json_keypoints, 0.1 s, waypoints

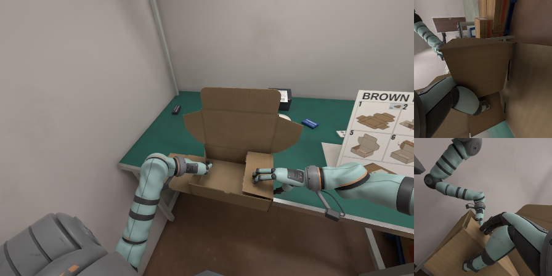R 442 80 859, -14 56 -82, -20 79 57, 62, tips 13 -4 104, 18 69 105, 3 71 105. L 442 300 819, 75 19 -64, -27 96 -2, 0, tips 11 -35 103, 17 -44 106, 3 -43 104. Base. Head 34 35. Camera 165 49 1312, 56 45 -69, 54 -83 -11
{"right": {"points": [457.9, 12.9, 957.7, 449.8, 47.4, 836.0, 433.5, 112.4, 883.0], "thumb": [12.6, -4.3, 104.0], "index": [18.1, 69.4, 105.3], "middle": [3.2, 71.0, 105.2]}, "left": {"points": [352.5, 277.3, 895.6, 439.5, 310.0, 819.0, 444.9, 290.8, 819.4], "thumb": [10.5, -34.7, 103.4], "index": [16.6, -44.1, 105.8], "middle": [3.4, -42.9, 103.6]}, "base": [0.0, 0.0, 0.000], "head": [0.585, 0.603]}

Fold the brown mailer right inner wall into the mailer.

{"right": {"points": [456.7, 24.5, 957.4, 450.7, 50.5, 835.2, 435.6, 110.5, 869.1], "thumb": [12.6, 6.7, 105.0], "index": [17.1, 66.4, 105.3], "middle": [4.2, 71.0, 105.2]}, "left": {"points": [355.5, 278.3, 893.0, 442.5, 310.2, 816.0, 447.7, 290.9, 816.5], "thumb": [13.0, -70.6, 80.5], "index": [15.5, -14.5, 87.0], "middle": [4.6, -29.1, 94.7]}, "head": [0.568, 0.604]}
